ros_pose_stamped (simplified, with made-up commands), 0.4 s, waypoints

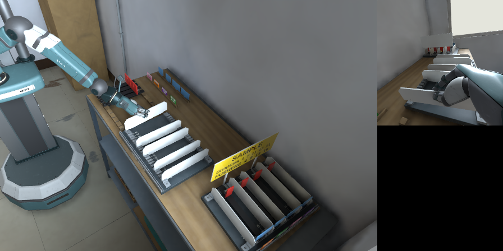R 604 534 110, 4 74 -67, 100 -5 1, 0, tips 14 40 124, 24 51 125, 7 54 125. Base. Camera 1414 128 948, -54 45 -72, 58 81 7
pose: {position: {x: 0.6037, y: 0.5336, z: 0.1095}, orientation: {x: -0.660, y: -0.631, z: -0.299, w: 0.279}}
gripper: {position: 0.0000}
thumb: {thumb_x: 0.0143, thumb_y: 0.0398, thumb_z: 0.1238}
index: {index_x: 0.0242, index_y: 0.0515, index_z: 0.1254}
middle: {middle_x: 0.0067, middle_y: 0.0540, middle_z: 0.1246}
base: {forward: 0.0000, left: 0.0000, turn_left: 0.000}

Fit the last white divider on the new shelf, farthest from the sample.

pose: {position: {x: 0.6293, y: 0.5321, z: 0.1084}, orientation: {x: -0.664, y: -0.625, z: -0.307, w: 0.273}}
thumb: {thumb_x: 0.0171, thumb_y: 0.0555, thumb_z: 0.1180}
index: {index_x: 0.0222, index_y: 0.0436, index_z: 0.1228}
middle: {middle_x: 0.0056, middle_y: 0.0485, middle_z: 0.1219}
